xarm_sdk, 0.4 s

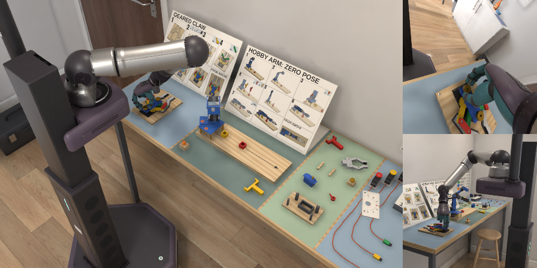R 353 117 55, 0 0 -100, -58 81 0, 24, tips 15 27 124, 24 66 125, 7 67 125, -10 40 64, -21 38 58. Base. Camera -446 -994 1248, 50 49 -72, 67 -74 -3
arm.set_servo_cartesian([353.1, 117.3, 54.8, 179.9, 0.3, -144.3])
arm.set_gripper_position(216)
arm.move_thumb(14.6, 27.1, 124.2)
arm.move_index(23.9, 66.3, 124.8)
arm.move_middle(6.7, 66.5, 125.1)
arm.move_ring(-9.8, 40.4, 64.5)
arm.move_little(-21.0, 38.4, 58.3)
base.move(0.0, 0.0, 0.0)

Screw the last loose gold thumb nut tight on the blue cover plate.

arm.set_servo_cartesian([353.0, 116.9, 51.7, 180.0, 0.2, -144.3])
arm.set_gripper_position(213)
arm.move_thumb(14.4, 27.0, 124.3)
arm.move_index(23.8, 66.5, 124.8)
arm.move_middle(6.6, 66.6, 125.1)
arm.move_ring(-9.8, 40.4, 65.8)
arm.move_little(-21.0, 39.2, 58.8)
base.move(-0.1, -0.1, 0.0)
